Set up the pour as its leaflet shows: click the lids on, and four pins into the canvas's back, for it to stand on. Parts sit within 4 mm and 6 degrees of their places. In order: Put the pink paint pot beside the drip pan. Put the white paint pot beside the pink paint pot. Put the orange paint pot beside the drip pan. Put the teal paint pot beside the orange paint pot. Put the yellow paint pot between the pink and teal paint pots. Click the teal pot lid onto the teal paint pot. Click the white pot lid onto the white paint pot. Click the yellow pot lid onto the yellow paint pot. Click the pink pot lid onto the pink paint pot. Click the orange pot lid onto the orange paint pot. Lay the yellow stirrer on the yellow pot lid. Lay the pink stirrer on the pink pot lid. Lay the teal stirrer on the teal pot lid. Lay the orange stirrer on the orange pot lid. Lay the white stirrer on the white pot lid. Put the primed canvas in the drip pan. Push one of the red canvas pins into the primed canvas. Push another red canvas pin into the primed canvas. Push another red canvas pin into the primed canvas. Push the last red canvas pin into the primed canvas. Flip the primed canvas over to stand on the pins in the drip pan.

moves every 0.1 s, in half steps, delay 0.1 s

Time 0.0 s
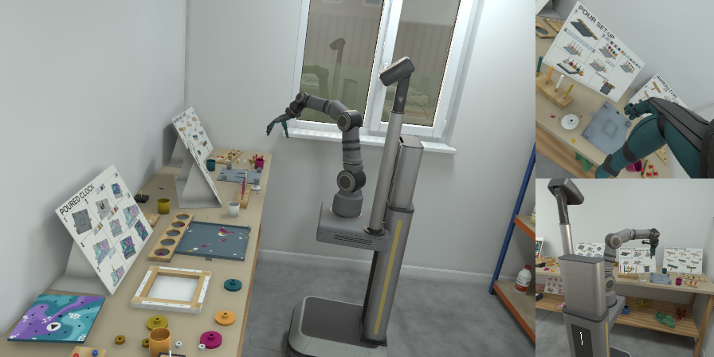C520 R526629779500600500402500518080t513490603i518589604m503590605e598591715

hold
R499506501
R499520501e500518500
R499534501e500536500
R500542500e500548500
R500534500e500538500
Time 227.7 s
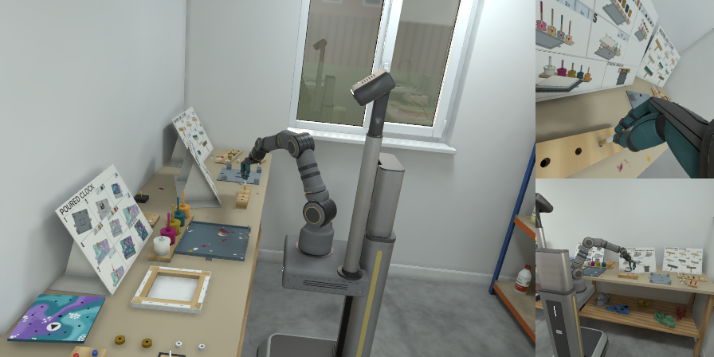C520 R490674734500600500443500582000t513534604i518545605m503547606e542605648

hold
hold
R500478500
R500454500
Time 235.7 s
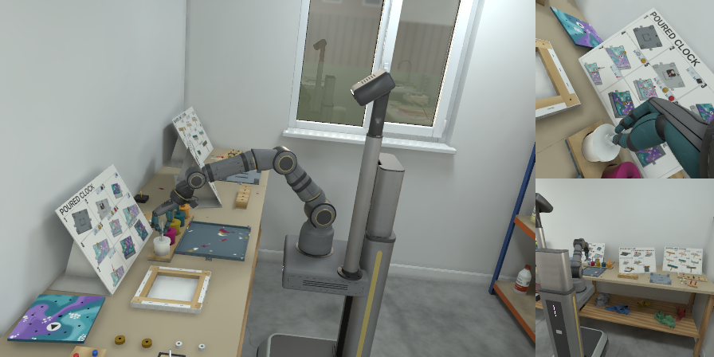C520 R425674585500600500404500472001t512532605i517545605m503546605e523612617

Rt500497500i500504500m500503500
Rt500492500i500509500m500508500
Rt500487500i500514501m500513500
Rt500483500i500517501m500516500
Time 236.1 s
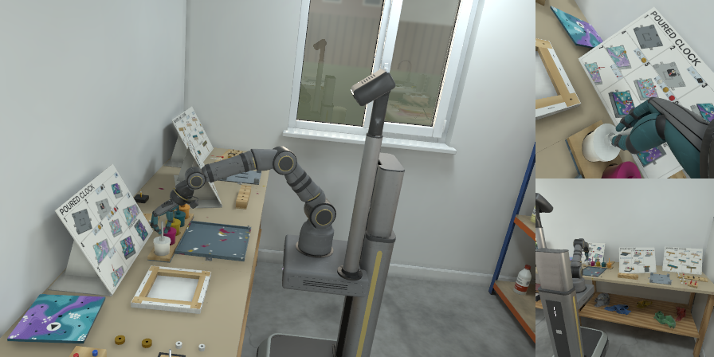C520 R425674585500600500404500472009t512528605i517550605m503550605e523612617

Ri500512500
hold
hold
Ri500501500
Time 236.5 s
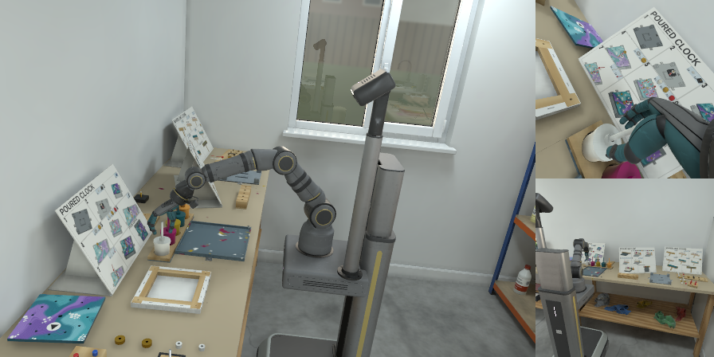C520 R425674585500600500404500472041t512512605i518566605m503566605e523612617

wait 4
R501498501
R501492501
R501482501
R499456501
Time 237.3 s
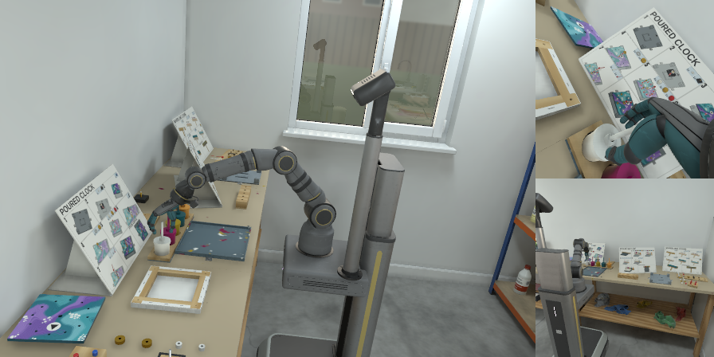C520 R425673585500600500404500472042t512511605i518566605m503566605e524612617

R499422501
R503408489500506500500
R512422468500518500500
R519452443500532500500
